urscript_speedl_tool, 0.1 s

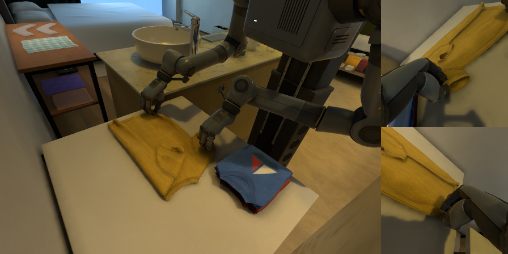R -125 478 668, -3 100 -2, -78 -4 -63, 0, tips 18 43 120, 25 58 123, 6 59 123, -13 57 121. L 94 478 494, -1 100 -1, 77 1 63, 0, tips 18 -45 119, 25 -59 123, 6 -59 122, -14 -59 121. Base. Camera 1274, 4 64 77, 100 -6 0

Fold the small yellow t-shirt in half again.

speedl(in_tool([0.000, 0.000, 0.000, 0.00, 0.00, 0.00]), a=5) # right
rq_move(255) # right
set_thumb([0.000, 0.000, 0.000]) # right
set_index([0.000, 0.000, 0.000]) # right
set_middle([0.000, 0.000, 0.000]) # right
set_ring([0.000, 0.000, 0.000]) # right
speedl(in_tool([0.000, -0.005, 0.003, 0.00, 0.00, 0.00]), a=5) # left
rq_move(255) # left
set_thumb([0.003, -0.009, -0.002]) # left
set_index([0.000, 0.000, 0.000]) # left
set_middle([0.000, 0.000, 0.000]) # left
set_ring([0.000, 0.000, 0.000]) # left
set_base([0.000, 0.000, 0.00])
